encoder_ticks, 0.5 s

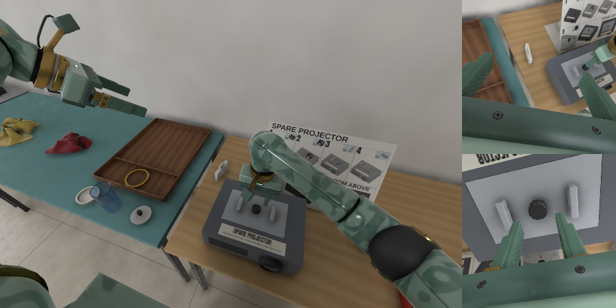R joints 61 -3 -67 74 94 -125 108, 447 58 172, 0 0 -100, -4 100 0, 42. L joints 7 67 33 124 123 -98 -154, 418 376 458, 63 -41 -65, -54 -84 1, 110. Torso joints 390. Base. Camera 126 28 670, 67 24 -70, 34 -94 0
2740,2010,1280,2890,3120,623,3280,42,2130,2815,2418,3459,3448,928,298,110,390,0,0,2048

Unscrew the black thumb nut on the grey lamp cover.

2687,2004,1268,2836,3010,723,3187,42,2129,2815,2418,3459,3448,927,298,110,390,0,0,2048
